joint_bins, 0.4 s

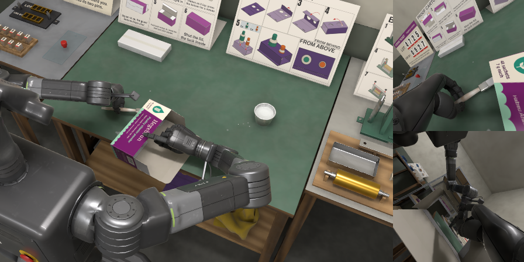R joints 73 39 -122 73 29 64 19, 439 -73 851, 18 82 -55, -25 58 78, 0, tips 32 78 95, 29 110 121, 5 40 64, -10 38 59, -22 37 54. L joints 63 31 -81 102 28 -89 92, 502 126 840, 0 0 -100, -93 -37 0, 8, tips 14 -35 124, 23 -58 125, 6 -58 125, -10 -42 56, -22 -42 51. Torso joints 310. Base. Camera -232 -493 1976, 54 24 -81, 42 -91 1

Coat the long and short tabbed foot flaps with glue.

128 128 128 128 128 128 128 0 128 128 128 128 128 128 128 128 128 128 128 128 128 128 128 129 110 129 117 126 121 130 0 128 128 128 128 128 128 128 128 128 128 128 128 128 128 128 128 128 128 128
